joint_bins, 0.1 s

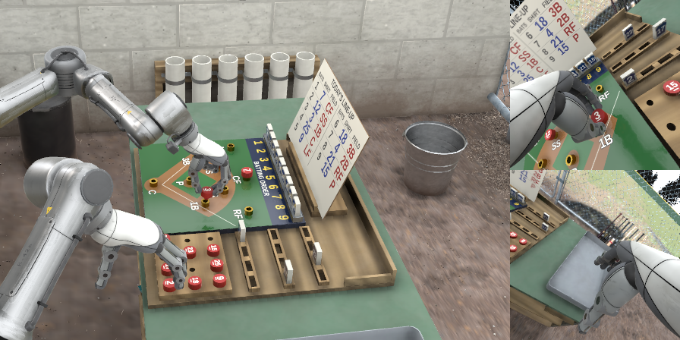R joints 82 88 -35 111 -88 97 -135, 493 -301 1190, 0 0 -100, 100 0 0, 104, tips 9 -10 133, 25 112 135, 7 113 135, -11 113 131. L joints 74 67 -68 114 63 -74 68, 680 242 953, -8 0 -100, -100 0 8, 22, tips 15 -30 134, 26 -69 135, 7 -68 135, -11 -45 61. Torso joints 622. Base. Camera 474 -1216 2039, 18 80 -57, 98 -18 5

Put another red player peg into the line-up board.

128 128 128 128 128 128 128 255 128 128 128 128 128 128 128 128 128 128 128 128 127 129 129 125 132 128 123 18 128 127 128 128 128 128 128 129 128 128 127 127 128 128 128 128
